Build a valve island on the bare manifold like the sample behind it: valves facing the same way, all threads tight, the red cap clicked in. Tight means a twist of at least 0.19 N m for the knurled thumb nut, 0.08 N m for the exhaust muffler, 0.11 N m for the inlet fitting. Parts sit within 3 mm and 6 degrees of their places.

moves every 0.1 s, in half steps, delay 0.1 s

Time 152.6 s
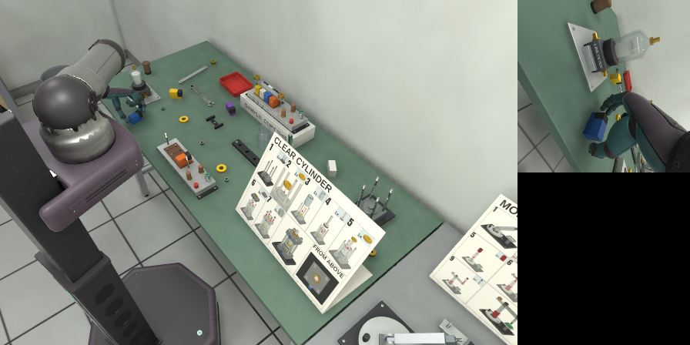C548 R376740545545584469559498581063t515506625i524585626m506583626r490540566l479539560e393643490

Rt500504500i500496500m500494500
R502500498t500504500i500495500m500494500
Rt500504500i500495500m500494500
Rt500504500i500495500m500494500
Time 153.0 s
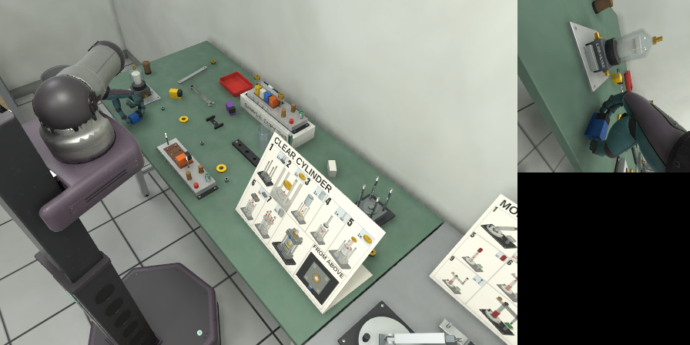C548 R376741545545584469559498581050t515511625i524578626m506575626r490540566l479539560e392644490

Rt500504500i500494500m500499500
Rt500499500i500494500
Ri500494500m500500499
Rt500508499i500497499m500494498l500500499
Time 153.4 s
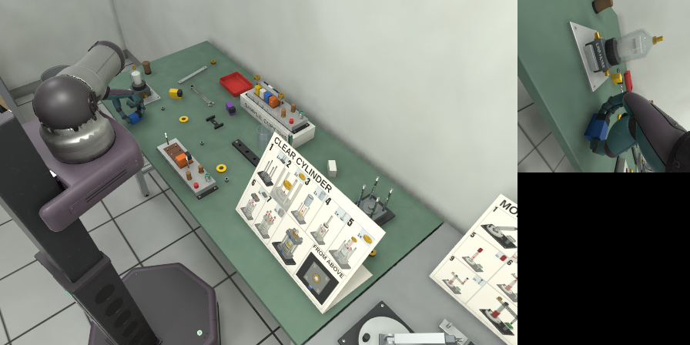C548 R376741545545584469559498581048t515510625i524573626m506574626r490540566l479539560e392644490

Rt501518498i499495499m500491498r500500497l500500497
Rt502524496i499492498m499490497
Rr500500497l501500497
Rt501523496i499489498m499488497r500500497l501501498
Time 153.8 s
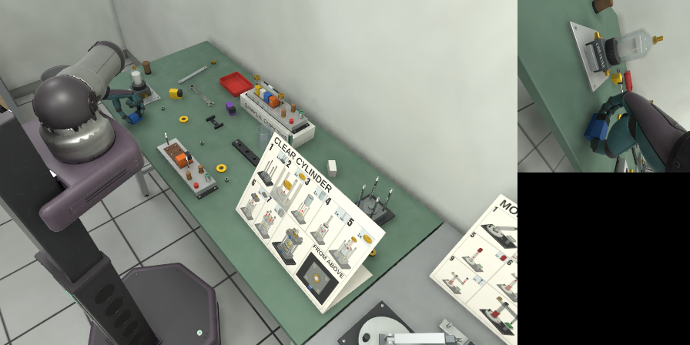C548 R376741545545584469559498581045t516513624i524573625m506573625r490540563l479539557e392644490

R500490498m500488497l501501498
R500476498r500500497l500500498
R502448496502502500500
R505418493r500501497l500500498
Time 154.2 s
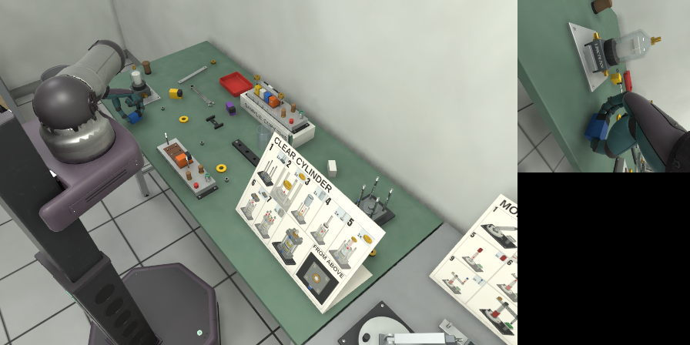C548 R376738545545584469559498581044t516513624i524573626m506573626r490540559l479540554e393642491

R516392480
R532380464500504500500
R557390435500508500500r499501499l500501498e602410511
R581410411498512500500e623422499
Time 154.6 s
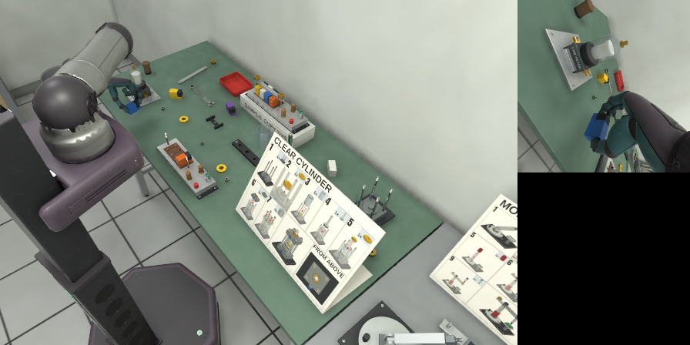C548 R378724542544584470560497580044t516513624i524573626m506573626r490541557l479540553e400632493

R603440390498516500500
R613466377498516500500r500501499l500501499
R619484370500518500500
R620494368500518500500
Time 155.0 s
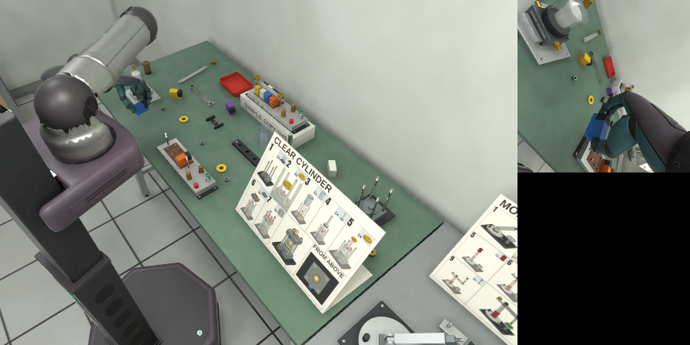C548 R396715524541585466566498575044t516513624i524573626m506573626r490542556l478542551e425619491

R622496366498518500500e622478455
R622498366498518500500e617480449
R620506368498518498500e609488446
R613514375498516498500e599490445
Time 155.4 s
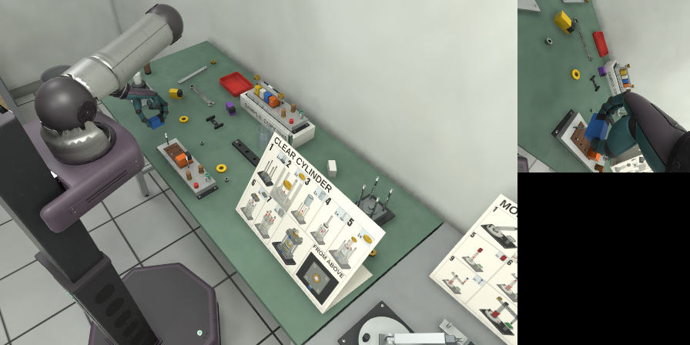C548 R414715504538585462573498568044t516513624i524573626m506573626r490542556l478542550e443615484

R597536391498514498500e577510453
R577556411498512500500
R552570438
R530574463
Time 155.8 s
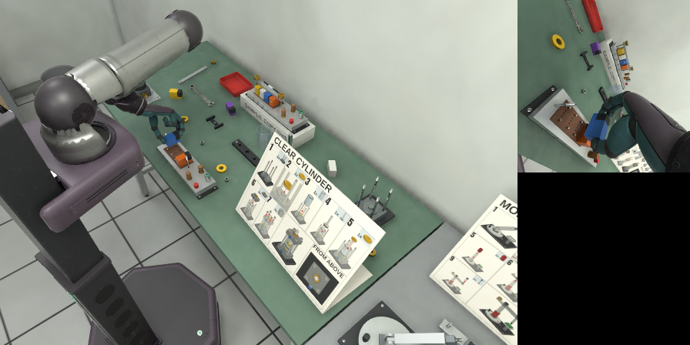C548 R428722489535584459577498563044t516513624i524573626m506573626r490542556l478542550e453618478

R514560482
R507542491
R504522496
hold
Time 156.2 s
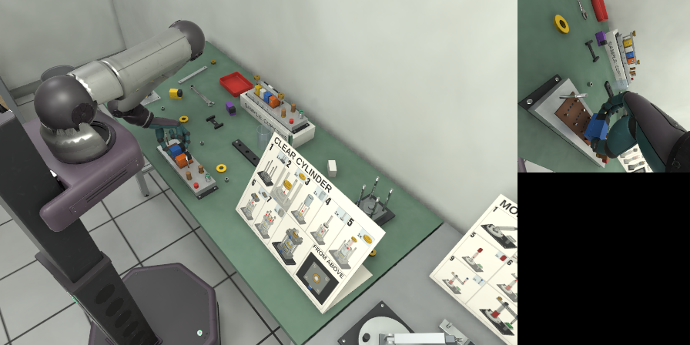C548 R429730487535584459578499563044t516513624i524573626m506573626r490542556l478542550e453623478

hold
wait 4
R500498500500500498500
R502500500498498498500
R502500502496496496500
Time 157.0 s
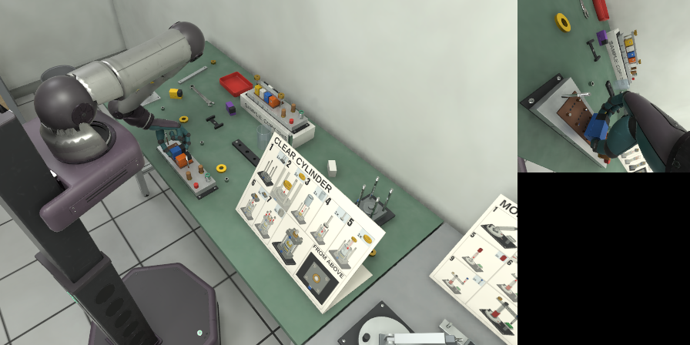C548 R430730487535584459578498563044t516513624i524573626m506573626r490542556l478542550e452624478

R504502500
R502502500
R502504498
R500506498
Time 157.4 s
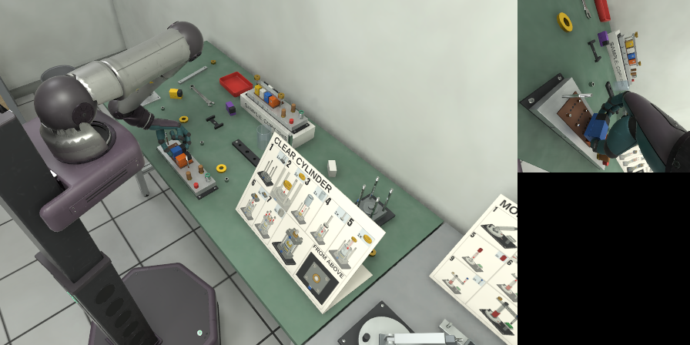C548 R430731488537583458577498564044t516513624i524573626m506573626r490542556l478542550e452624479

R500506498
R500508498
R502508498
R502508498
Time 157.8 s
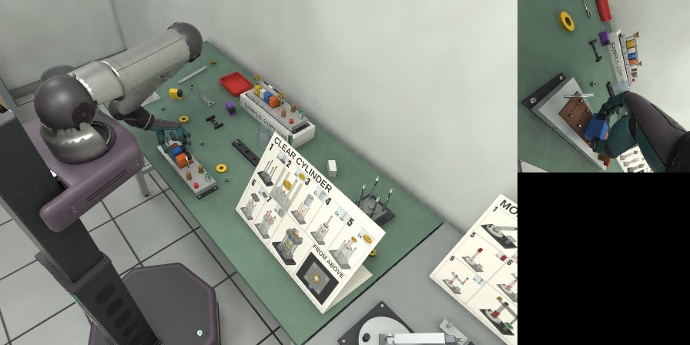C548 R430732488537583458577498564044t516513624i524573626m506573626r490542556l478542550e451625479

R500508498
R500508498
R500508498
hold
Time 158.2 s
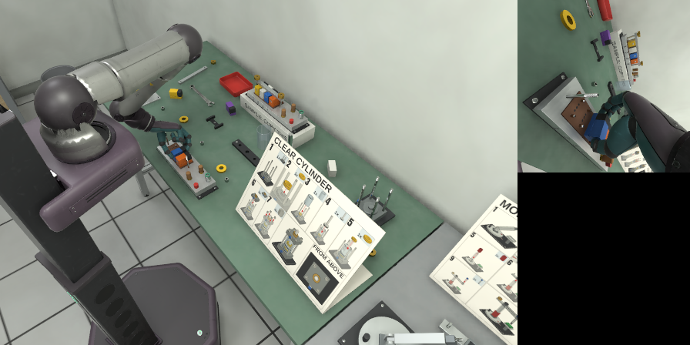C548 R430733488537583457577498564044t515513624i524573626m506573626r490542556l478542550e451626479

hold
R500500498t500522497m500487496r500501500
hold
hold
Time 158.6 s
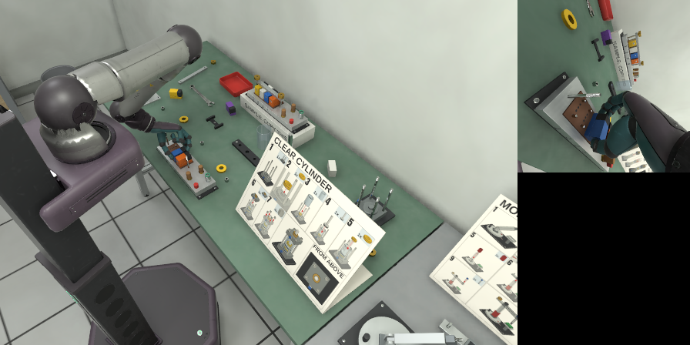C548 R430734488537583458577498564044t515513624i524573626m507572625r490543556l478542550e451626479

Rt501517498i499493499m499491497
R500498496t500506499i500498499m500497499
R500496496t500499500i500501500m500501500
R500494496t500497500i500503500m500503500
R500490498t500495500i500505500m500505500
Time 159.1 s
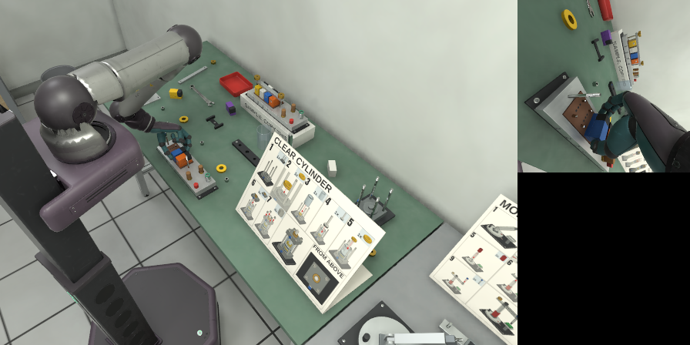C548 R430734488537583458577498564048t515511624i524574625m507574626r490543556l478542550e451626479

R500480498t500492500i500513500m500513500r500498503l500498504e508494495
R502458498t500497500i500510500m500510500r500499503l500499503
R502436498t500501500r500498506l501498505
R502418498t500503500r500499504
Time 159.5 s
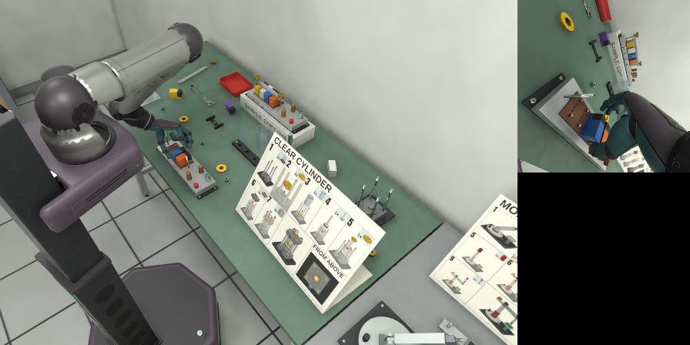C548 R430730488537583458577498564065t515505624i524586626m507585626r490542559l478540553e452625479

R500414498l500500502
R500428496i500499500r500500502l500500502
R502450496r500500502
R502472496r500500502
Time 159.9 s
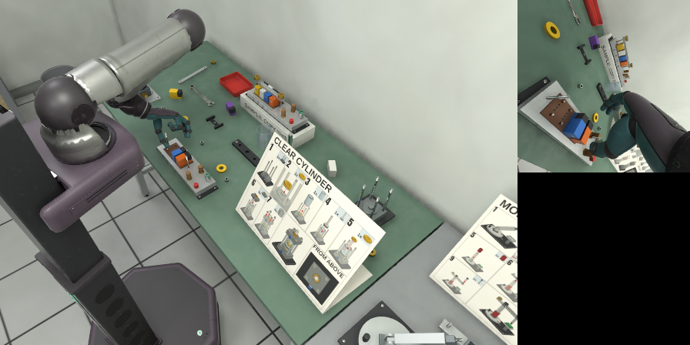C548 R430717488537583458577498564063t515508624i524585626m507586626r490541564l478539557e454614477

Rr500500502l500500502
hold
hold
R500498498l501500501
hold
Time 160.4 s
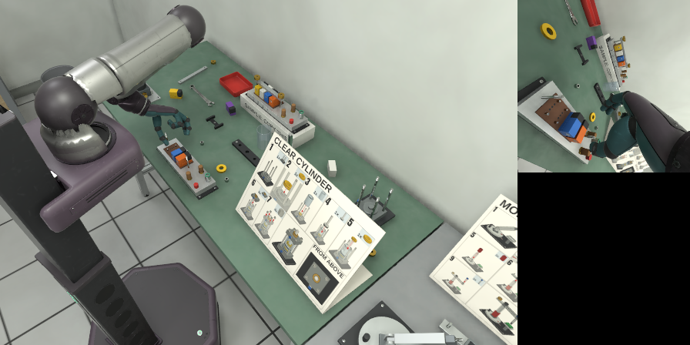C548 R430716488537583458577498564062t515508624i524585626m507586626r490541566l479539560e454612477

B501499500
B507494500
B519484500
B530475500
B536470500
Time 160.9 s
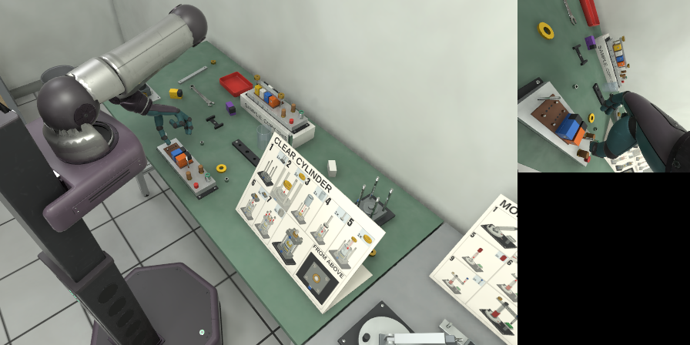C548 R433716489538582458577498564062t515508624i524585626m507586626r490541566l479539560e459612478

B533472500
B524479500
B511491500
hold
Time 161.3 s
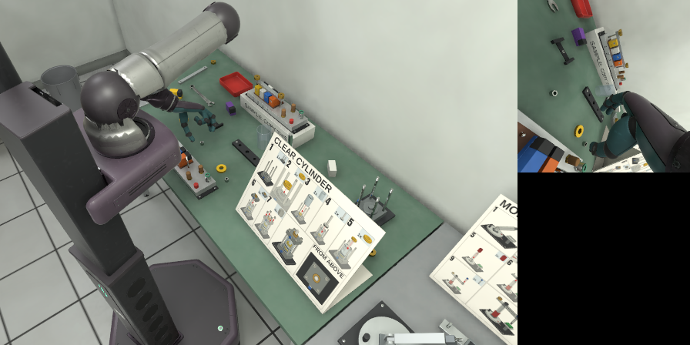C548 R452716493537583457577499564062t515508624i524585626m507586626r490541566l479539560e476612481

hold
hold
hold
hold
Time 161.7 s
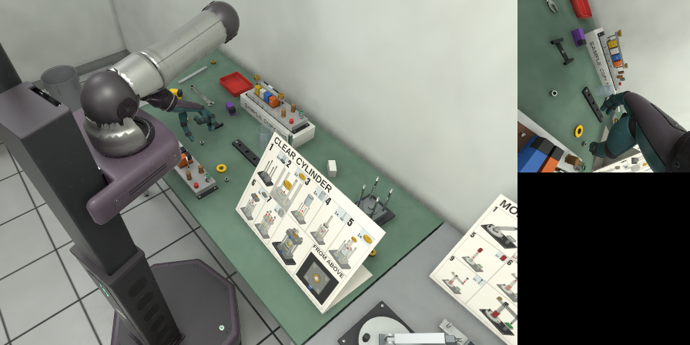C548 R451716493537583458577498564062t515508624i524585626m507586626r490541566l479539560e476612482

hold
hold
hold
R500488498t500493500i500508500m500508500
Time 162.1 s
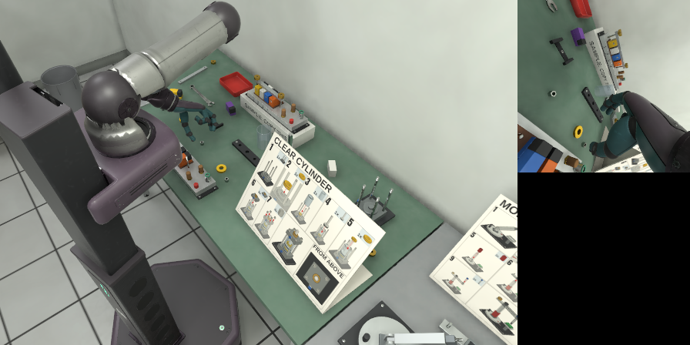C548 R452716493537583458577498564062t515508624i524585626m507586626r490541566l479539560e476612482

R502476498
R506454497t500494500
R513440495500498502500
R537444492501494506500
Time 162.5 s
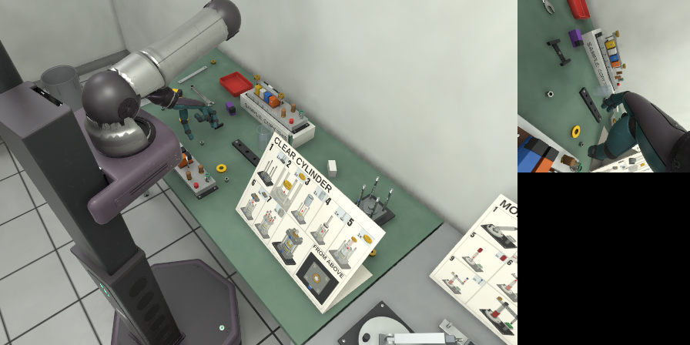C548 R452711493537583458577498564077t515501625i524593626m507593626r490541566l479539560e477608480

R567460487504488514500e562434427
R608478480504480522500e590426386
R644488474507472527500e604418344
R668494472509468529500e604410312
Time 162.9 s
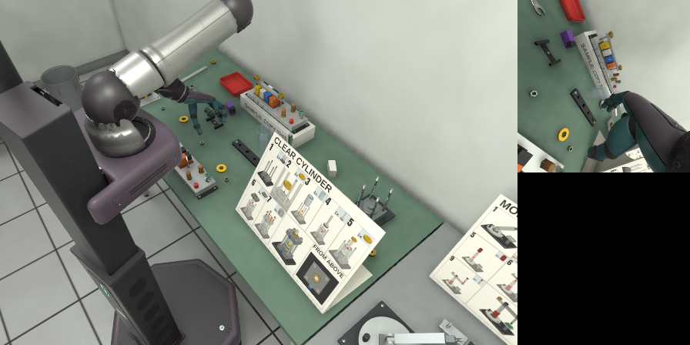C548 R466706492533587462571504571078t515500625i524593626m507593626r490541566l479539560e489596466

R680496468509464531500e584412296
R683496466511462531500e562420292
R685494466513460529500e539432303
R687494463513460529500e521446325
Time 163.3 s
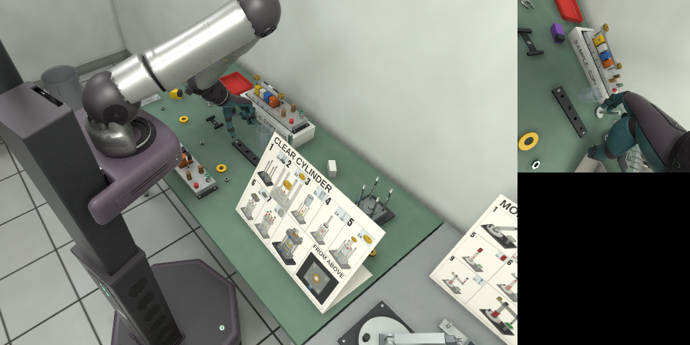C548 R493706488524593472555511583078t515500625i524593626m507594626r490541566l479539560e501584435

R689494465515460527500
R689496465517458526500
R690496467519458526500
R690494467519458524500
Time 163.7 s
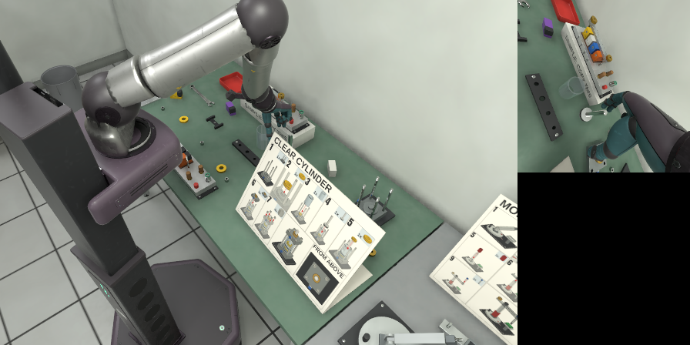C548 R521706484515598483534511593078t515500625i524593626m507594626r490541566l479539560e501578418

R690494469520458522500
R684500470520460522500e529568511
R672510469518462520500
R640534473516468516500
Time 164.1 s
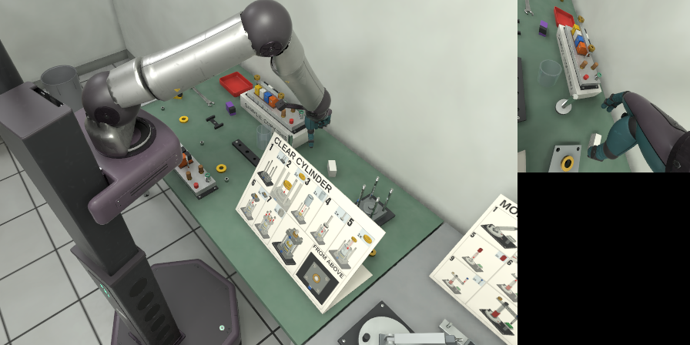C548 R547707480506600494515505599078t515500625i524593626m507594626r490541566l479539560e503582418

R606560478511474511500
R565590485509484507500
R533606490
R512610497502496500500
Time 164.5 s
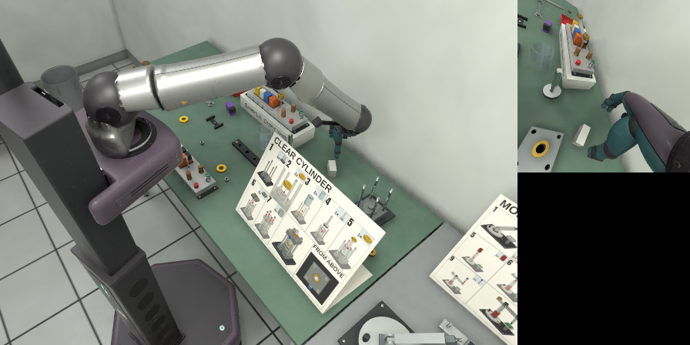C548 R564719477499600501501499600078t515500625i524593626m507594626r490541566l479539560e510607420

R502598500
R498574500
R498548500
hold
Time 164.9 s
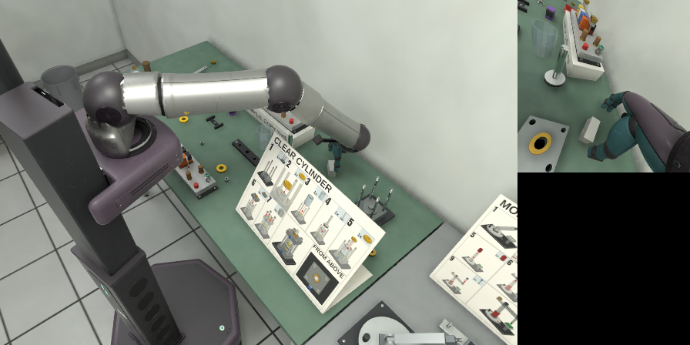C548 R565732477499600502500498600078t515500625i524593626m507594626r490541566l479539560e511620421

R498510500
hold
hold
hold
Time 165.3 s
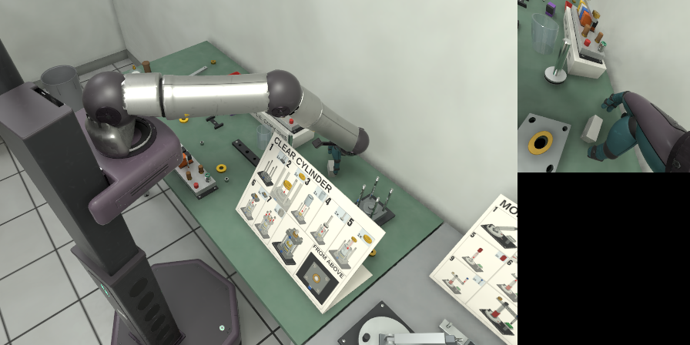C548 R565733477500600502500498600078t515500625i524593626m507594626r490541566l479539560e511621421

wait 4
R496496500
R494496501
hold
hold
hold
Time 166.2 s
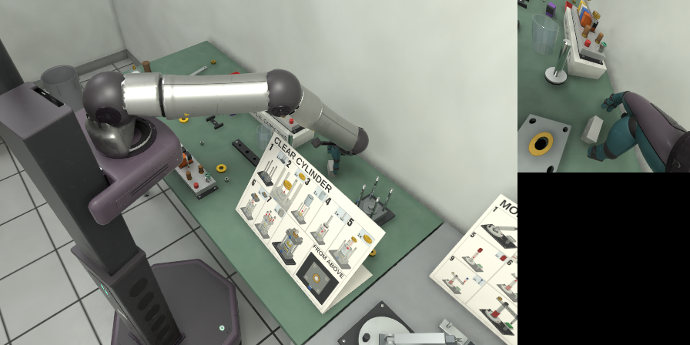C548 R564733478500600502500498600078t515500625i524593626m507594626r490541566l479539560e511621421

R498506500t500504500i500496500m500495500
R496516498
R494528499t500504500i500496500m500495500
R494534499502502500500t500504500i500496500m500495500
R496532500t500504500i500496500m500495500
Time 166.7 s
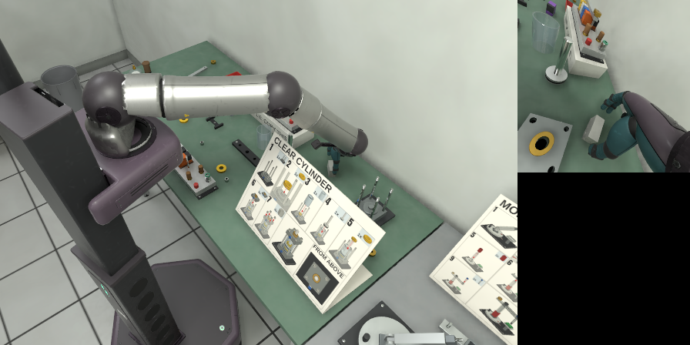C548 R564736477500600502500498600069t515504625i524588626m507588626r490541566l479539560e511624422

R498526500t500504500i500496500m500495500
R498516500500500500500t500504500i500495500m500495500
Rt500504500i500495500m500495500
Rt500504500i500495500m500495500
